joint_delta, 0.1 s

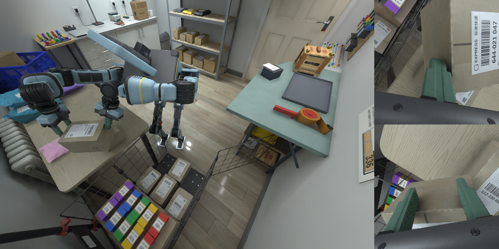R joints 154 42 -95 83 100 -98 117, 607 -279 977, 18 -2 -98, -96 -24 -16, 54. L joints 153 9 -90 89 -84 71 -95, 547 -90 977, 38 -33 -86, -5 -94 34, 0. Torso joints 239. Base. Camera 875 388 1490, -62 -13 -77, -19 98 -2

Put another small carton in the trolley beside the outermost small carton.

R501496501504502503512499 L498498504499498489496501 B500499514
